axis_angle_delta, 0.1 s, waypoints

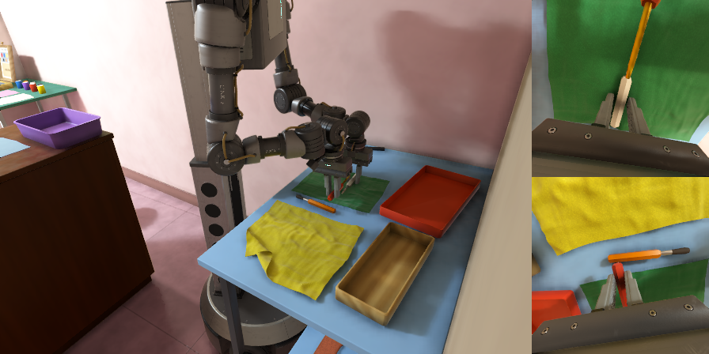R 317 -136 59, 6 -2 -100, -91 40 -7, 16. L 380 27 17, 0 0 -100, -93 37 0, 24. Base. Camera 339 -1032 623, -22 84 -49, 97 22 -7

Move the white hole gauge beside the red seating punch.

right position: 0.0 0.0 0.0; gripper: 0.0
left position: 0.0 -0.1 0.1; rotation: -0.33 -0.25 -0.91 0.7
base: 0.0 0.0 0.0
